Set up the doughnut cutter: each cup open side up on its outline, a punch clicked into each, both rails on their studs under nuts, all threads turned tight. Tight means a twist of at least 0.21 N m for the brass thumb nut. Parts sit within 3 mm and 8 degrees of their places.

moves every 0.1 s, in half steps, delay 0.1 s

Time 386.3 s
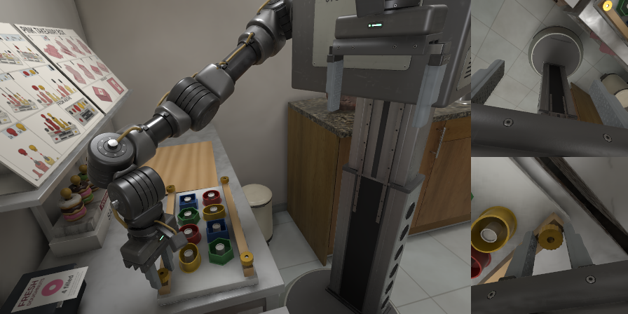C526 R452612343500600500465500406036e472534400 L546529338500600500439500579110e577422297

R500500500500398500500
R500500500500382500500
R502500501500376500500
R500498500500374500500
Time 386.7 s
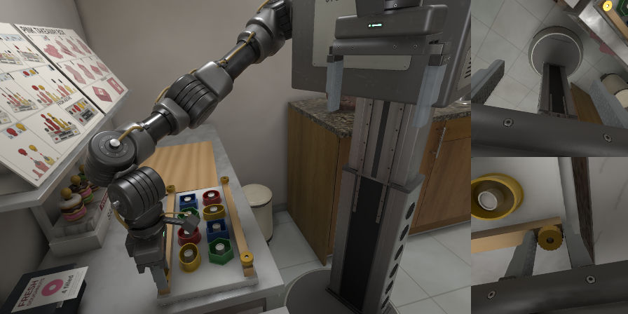C526 R452612343500600500531500405036e471532399 L546529338500600500439500579110e577422297

R500500500500374500500
R500500500500374500500
R500500500500374500500e491480495
R500498500500374500500
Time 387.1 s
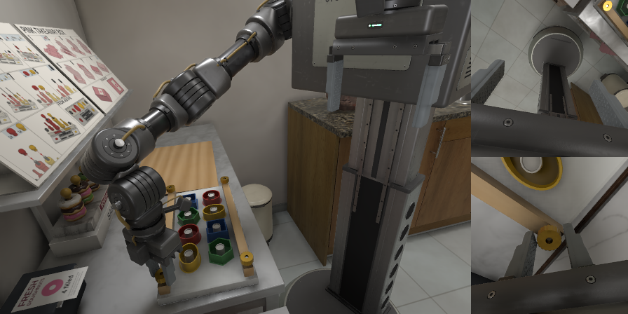C526 R452612343500600500591500459036e470530399 L546529338500600500439500579110e577422297

R500498500500374500500
R500498500500376500500
R500500500500376500500
R500500500500374500500
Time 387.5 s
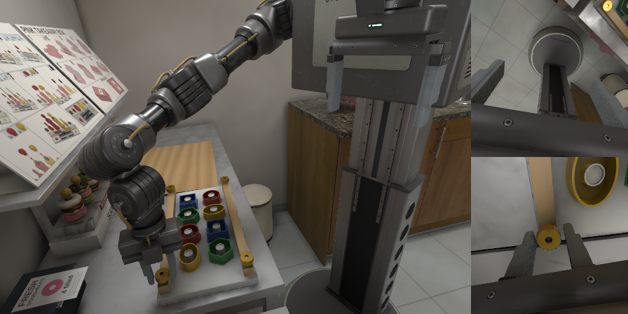C526 R452612343500600500592500539036e468526399 L546529338500600500439500579110e577422297

R500500500500374500500
R500500500500374500500
R500498500500376500500
R500500500500376500500
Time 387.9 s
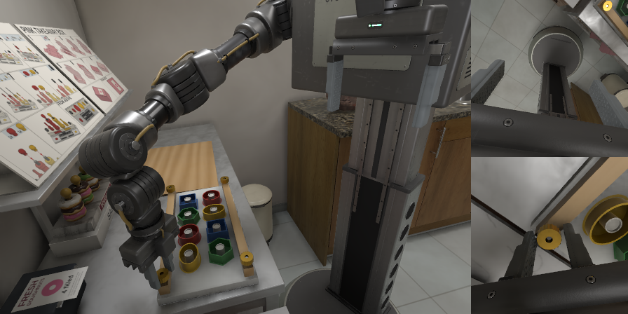C526 R451612343500600500533500595036e467524398 L546529338500600500439500579110e577422297

R500500500500374500500
R500500500500374500500
R500498500500374500500
R500498500500380500500
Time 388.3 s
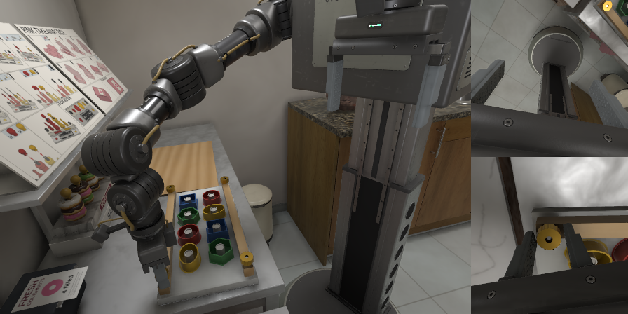C526 R452612343500600500452500588036e466520397 L546529338500600500439500579110e577422297

R500500500500394500500
R501500498500418500500
R500500500500454500500
hold
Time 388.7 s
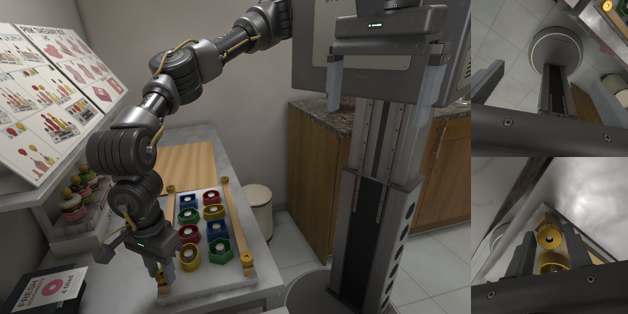C526 R452612343500600500409500542036e466517396 L546529338500600500439500579110e577422297

hold
R500498500500502500487
hold
hold
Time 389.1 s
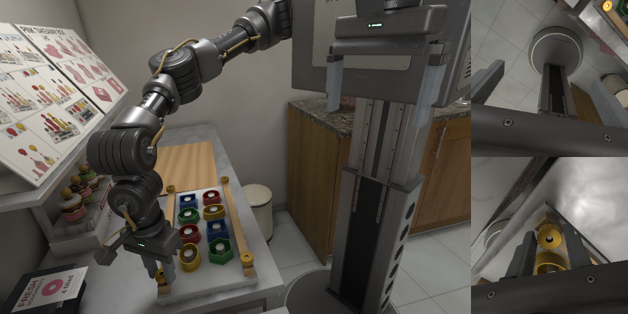C526 R451612343500600500408500539028e466517396 L546529338500600500439500579110e577422297

hold
R500500500500508500500
R500500500500532500496
R500500500500560500500
R500500500500588500500
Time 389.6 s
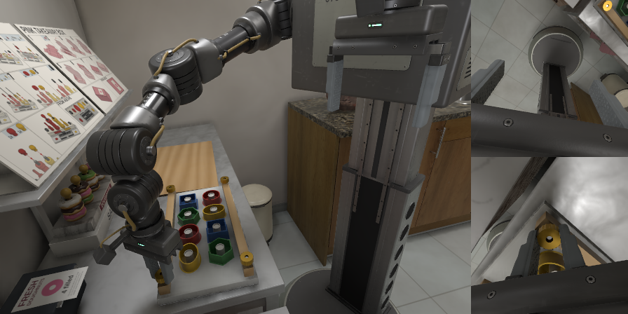C526 R451612343500600500411500546026e466517396 L546529338500600500439500579110e577422297

R500500500500606500500
R500500500500616500500
R500500500500620500500
R500500500500620500500
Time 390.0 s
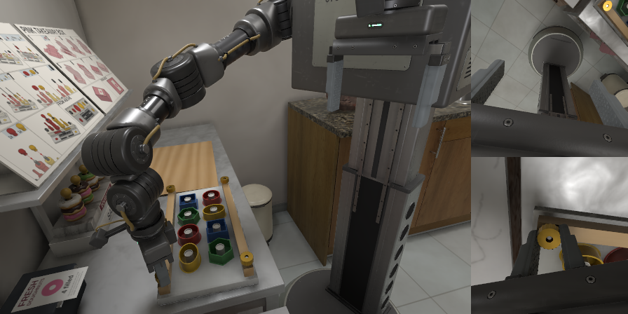C526 R452612343500600500457500590026e466520397 L546529338500600500439500579110e577422297

R500500500500620500500
R500500500500618500500
R500500500500618500500
R502500501500618500500
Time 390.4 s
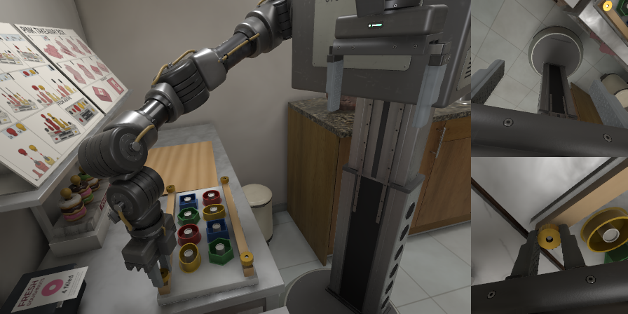C526 R452612343500600500534500594026e467523397 L546529338500600500439500579110e577422297

R502500501500618500500
R502500501500618500500
R502500501500616500500
R502500501500618500500
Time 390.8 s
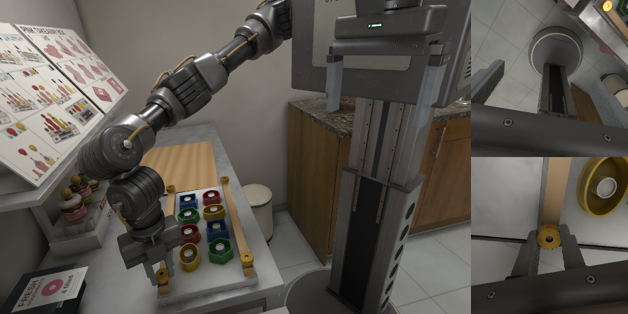C526 R451612343500600500590500543026e468526398 L546529338500600500439500579110e577422297

R502500501500618500500
R502500501500618500500
R502500501500620500500
R502500501500618500500
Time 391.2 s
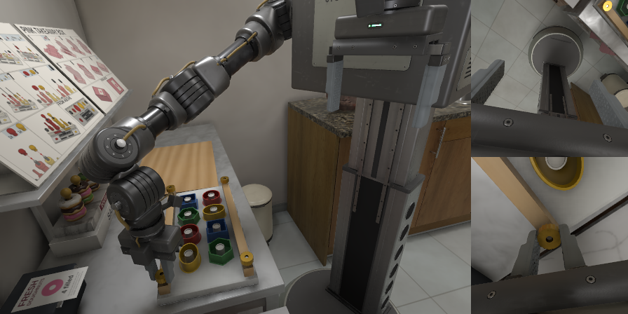C526 R451612343500600500594500467026e469529399 L546529338500600500439500579110e577422297

R502500501500618500500
R502500501500618500500
R502500501500618500500
R502500501500620500500
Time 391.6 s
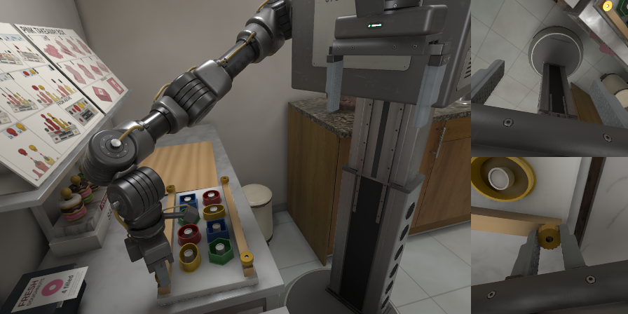C526 R451612343500600500544500410026e470531399 L546529338500600500439500579110e577422297

R502500501500612500500
R502500501500592500500
R502500501500566500500
R502500501500536500500
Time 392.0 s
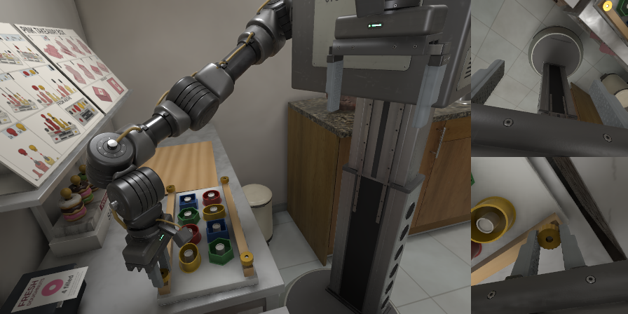C526 R451612343500600500473500404026e472534400 L546529338500600500439500579110e577422297

hold
hold
R502500501500500500510
hold
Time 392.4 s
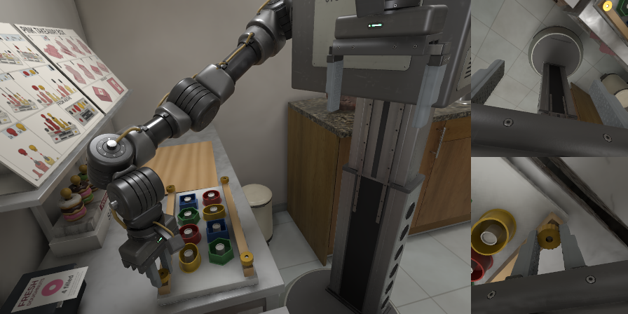C526 R451612343500600500458500409026e472534400 L546529338500600500439500579110e577422297

hold
hold
R500500500500496500500
R500500500500474500500
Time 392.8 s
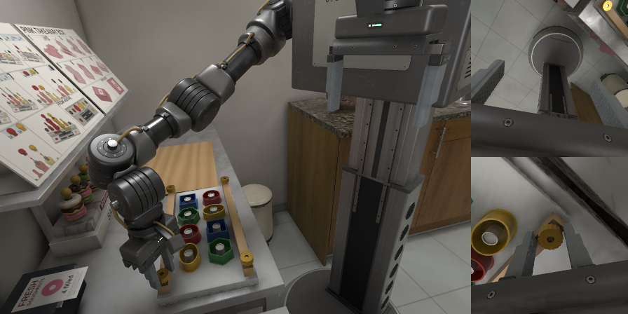C526 R452612343500600500458500409036e472534400 L546529338500600500439500579110e577422297

R500500500500444500500e493488499
R500498500498410499500
R500498500500388500500
R500500500500378500500
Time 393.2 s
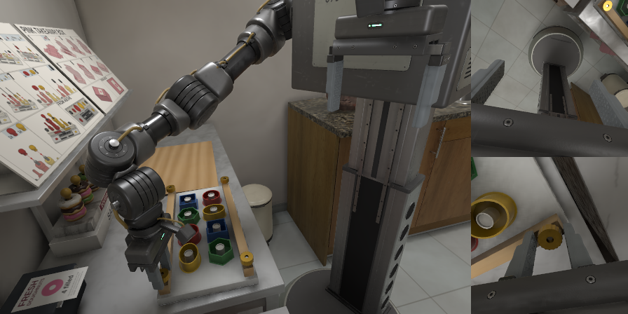C526 R452612343500600500498500400036e471533400 L546529338500600500439500579110e577422297

R500500500500374500500
R500500500500374500500
R500500500500374500500
R500498500500374500500
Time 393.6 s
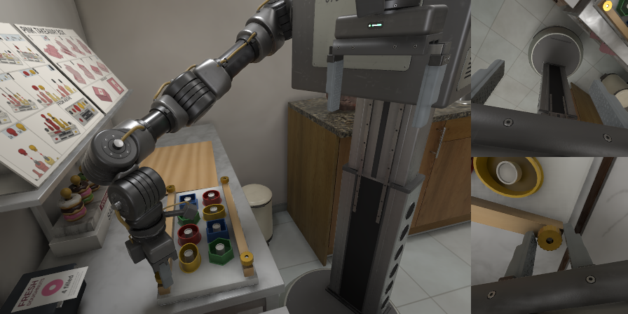C526 R452612343500600500572500430036e470531399 L546529338500600500439500579110e577422297

R500498500500374500500
R500500500500374500500
R500500500500374500500
R500498500500374500500
